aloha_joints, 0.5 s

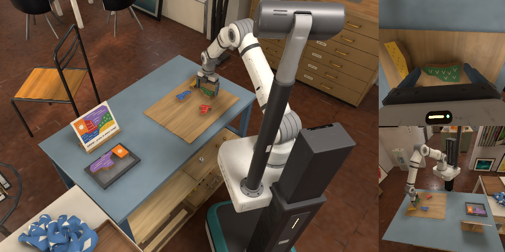R joints -11 52 90 0 37 -122, 644 118 35, 0 0 -100, -73 -68 0, 110. Torso joints 545. Base. Camera -584 514 1138, 65 -15 -74, -23 -97 0
[-0.199, 0.915, 1.572, 0.002, 0.652, -2.125, 1.00, 0.545, 0.000, 0.000, 0.000]

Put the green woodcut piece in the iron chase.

[-0.199, 0.922, 1.569, 0.002, 0.646, -2.124, 1.00, 0.545, 0.000, 0.000, 0.000]
